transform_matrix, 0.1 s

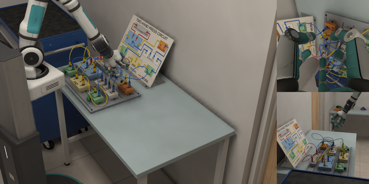R 493 -136 240, 57 9 -81, -43 88 -21, 61, tips 0 -38 147, 36 -12 147, 22 31 146, -23 31 146, -36 -12 146. Base. Camera -770 -1561 1346, 58 59 -55, 71 -70 0
matrix: -0.696 -0.433 0.573 0.493 -0.472 0.877 0.089 -0.136 -0.541 -0.208 -0.815 0.240; gripper: 0.061; thumb: 0.000 -0.038 0.147; index: 0.036 -0.012 0.147; middle: 0.022 0.031 0.146; ring: -0.023 0.031 0.146; little: -0.036 -0.012 0.146
base: 0.000 0.000 0.000

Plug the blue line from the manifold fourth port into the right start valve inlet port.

matrix: -0.705 -0.333 0.626 0.507 -0.425 0.905 0.002 -0.196 -0.568 -0.264 -0.779 0.262; index: 0.036 -0.012 0.146; ring: -0.023 0.032 0.146; little: -0.037 -0.012 0.146
